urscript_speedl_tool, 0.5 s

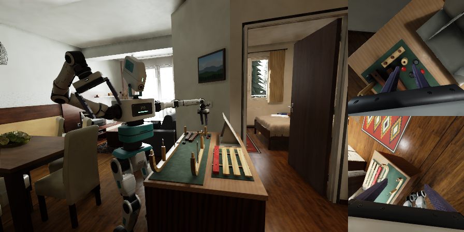R -326 58 756, 41 91 8, -90 42 -15, 128. L 327 350 1763, 10 99 9, 68 0 -73, 44. Base. Camera 504, -1 14 99, 100 5 0

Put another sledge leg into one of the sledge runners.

speedl(in_tool([0.000, 0.000, 0.000, 0.00, 0.00, 0.00]), a=5) # right
rq_move(0) # right
speedl(in_tool([0.034, -0.010, 0.009, 0.00, 0.01, -0.05]), a=5) # left
rq_move(168) # left
set_base([0.000, 0.000, 0.000])
